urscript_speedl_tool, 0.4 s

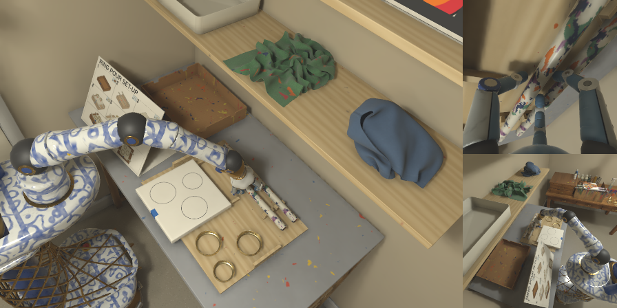R 153 1149 774, 33 91 25, 73 -41 55, 47, tips 0 -31 147, 28 16 147, -27 16 147. Base. Camera 1185, 6 78 63, 100 -8 0

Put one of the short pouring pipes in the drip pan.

speedl(in_tool([0.000, 0.000, 0.000, 0.00, 0.00, 0.00]), a=5)
rq_move(216)
set_thumb([0.000, 0.019, -0.007])
set_index([-0.021, -0.012, -0.010])
set_middle([0.020, -0.012, -0.010])
set_base([0.000, 0.000, 0.000])
